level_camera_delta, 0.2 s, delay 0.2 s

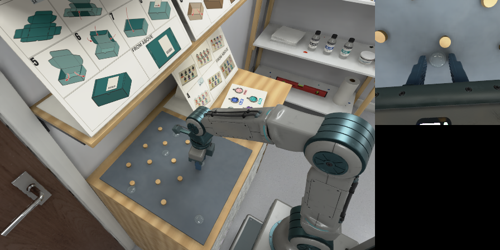R 22 738 456, 0 100 0, 37 0 93, 37. Base. Camera 763, -3 76 65, 100 4 0

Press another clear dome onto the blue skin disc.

R500500500500500500485 B500500500
